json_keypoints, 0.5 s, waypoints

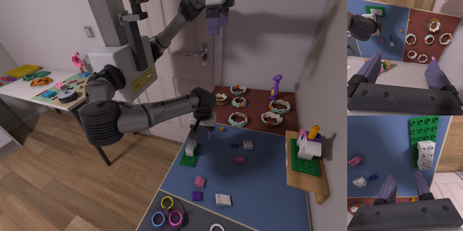R 516 -220 102, 0 0 -100, -99 -16 0, 41. L 523 -46 467, 0 0 -100, 5 100 0, 94. Base. Camera 680 -679 601, -42 66 -62, 89 43 -15
{"right": {"points": [515.7, -220.3, 222.0, 545.7, -215.5, 102.0, 485.5, -225.5, 102.0]}, "left": {"points": [523.9, -46.0, 586.8, 525.9, 10.9, 466.8, 520.8, -103.0, 466.9]}, "base": [0.0, 0.0, 0.000]}

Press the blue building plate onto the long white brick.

{"right": {"points": [632.0, -158.7, 167.8, 661.6, -148.9, 47.9, 603.7, -168.4, 47.6]}, "left": {"points": [523.8, -45.8, 586.8, 525.9, 11.1, 466.7, 520.7, -102.8, 466.9]}, "base": [-0.1, 0.0, 0.000]}
